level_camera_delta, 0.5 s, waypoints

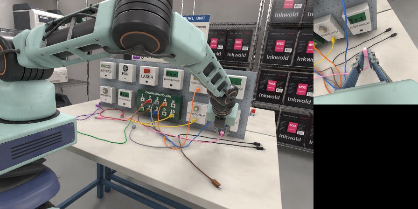R 285 284 762, 31 69 66, 90 1 -44, 15. Base. Camera 369, 2 24 97, 100 -7 0

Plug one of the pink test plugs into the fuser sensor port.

R530506577500506500485 B500500500
